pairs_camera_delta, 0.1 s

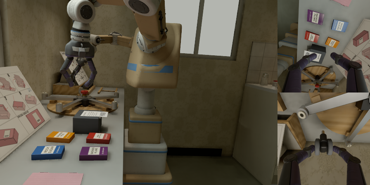R -480 -124 1361, -56 82 9, 9 17 -98, 42, tips 0 -30 145, 0 29 146. L -210 -34 654, -15 92 38, -91 2 -40, 36, tips 0 26 146, 0 -26 146. Base. Camera 1125, 6 -98 -19

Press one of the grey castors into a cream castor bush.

R: position x=-31 y=+7 z=-57 rotation rx=-0.7 ry=-0.5 rz=+0.5 grip=-15 thumb thumb_x=+0 thumb_y=+31 thumb_z=-12 index index_x=+0 index_y=-46 index_z=-23 | L: position x=+0 y=+0 z=+0 rotation rx=+0.1 ry=+0.0 rz=+0.0 thumb thumb_x=+0 thumb_y=+1 thumb_z=+0 index index_x=+0 index_y=+0 index_z=+0 | base forward=+0 left=+0 turn_left=+0.0
